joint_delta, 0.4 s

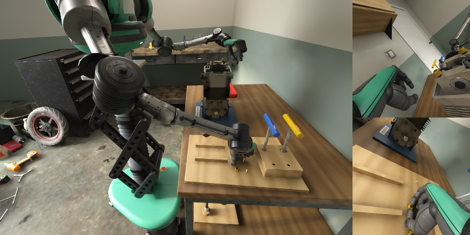R joints 36 46 -61 63 107 -43 -79, 470 -260 767, 3 3 -100, 42 91 4, 4, tips 17 32 106, 18 58 107, 7 43 73, -10 40 65, -21 39 58. L joints 23 37 -15 91 100 -56 -62, 536 156 1043, 30 -50 -81, -37 72 -59, 7, tips 15 -32 124, 15 -62 125, 6 -44 74, -10 -40 66, -22 -39 60. Torso joints 375. Base. Camera 313 -736 1242, -11 85 -51, 99 9 -6

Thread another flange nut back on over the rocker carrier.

R508505486503510504500498t500501500i500498500m500500499r500500499l500501499 L500499499498500500498501t500500500i500500500m500500499r500500500l500500500 T501 B500500500
